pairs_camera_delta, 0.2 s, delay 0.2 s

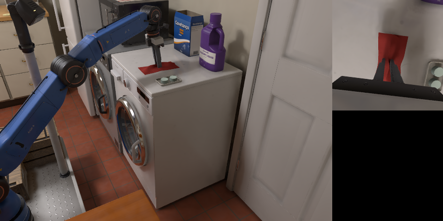R -43 -256 1433, 13 81 57, 45 47 -76, 18. Camera 664, 0 -85 -53

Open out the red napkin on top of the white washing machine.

position x=+0 y=+1 z=+0 rotation rx=+0.0 ry=+0.0 rz=+0.1 grip=-7
